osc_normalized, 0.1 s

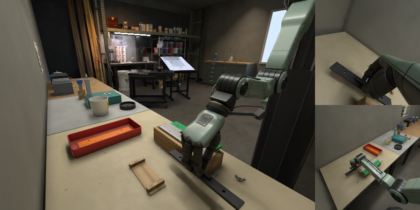R 724 165 78, 6 3 -100, 98 17 7, 7, tips 19 41 148, 31 67 150, 8 68 149, -13 50 68. Base. Camera 973 426 395, -38 -86 -34, -91 40 0

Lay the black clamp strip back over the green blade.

[-0.004, -0.014, 0.059, 0.000, 0.000, 0.000, 1.00, 0.000, 0.000, 0.000, 0.000, 0.000, 0.000, 0.000, 0.000, 0.000, 0.000, 0.000, 0.000, 0.000, 0.000, 0.000]
